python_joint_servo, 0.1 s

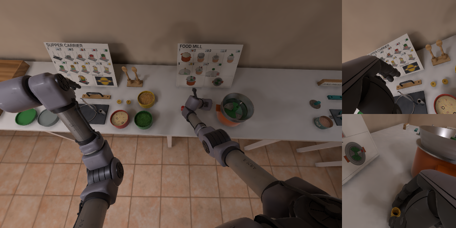R joints 34 1 22 -51 -61 149, 574 -405 19, 40 -16 -90, -39 -92 0, 14, tips 15 32 125, 22 61 126, 5 62 125, -11 40 66, -27 37 60. L joints 42 -6 102 -7 -106 -1, 602 236 412, 0 0 -100, -100 0 0, 96, tips 15 12 123, 26 -105 124, 5 -106 125, -16 -106 122, -40 -102 103. Torso joints 731. Base. Camera 216 -21 880, 38 -14 -92, -35 -94 0
right.servo_j([0.595, 0.013, 0.388, -0.881, -1.071, 2.594])
right.gripper.move(0.014)
right.move_thumb(0.015, 0.032, 0.125)
right.move_index(0.022, 0.061, 0.126)
right.move_middle(0.005, 0.062, 0.125)
right.move_ring(-0.011, 0.040, 0.066)
right.move_little(-0.027, 0.037, 0.060)
left.servo_j([0.728, -0.112, 1.777, -0.116, -1.858, -0.024])
left.gripper.move(0.096)
left.move_thumb(0.015, 0.012, 0.123)
left.move_index(0.026, -0.105, 0.124)
left.move_middle(0.005, -0.106, 0.125)
left.move_ring(-0.016, -0.106, 0.122)
left.move_little(-0.040, -0.102, 0.103)
torso.move(0.731)
base.move(0.000, 0.000, 0.000)

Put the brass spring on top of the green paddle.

right.servo_j([0.591, 0.013, 0.394, -0.880, -1.073, 2.591])
right.gripper.move(0.000)
right.move_thumb(0.015, 0.035, 0.124)
right.move_index(0.021, 0.058, 0.125)
right.move_middle(0.005, 0.057, 0.125)
right.move_ring(-0.011, 0.041, 0.066)
